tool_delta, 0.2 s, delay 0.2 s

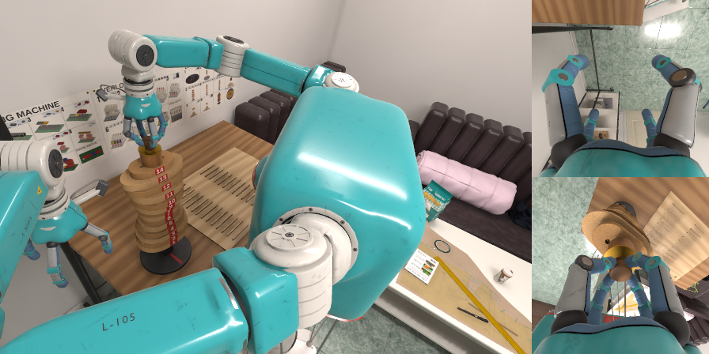R -239 427 594, 0 100 -1, 74 0 67, 24, tips 0 -17 122, 18 0 122, 0 20 122, -19 0 122. L -301 501 312, -2 100 1, 98 1 21, 107, tips 0 60 123, 60 0 123, 0 -60 123, -61 0 123. Base. Camera 917, 9 65 76, 99 -13 0

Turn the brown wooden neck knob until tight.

R500500509500500513485t500525483i464500471m500462470r537500471 L500500500500500500499t500500500i500500500m500500500r500500500 B500500500
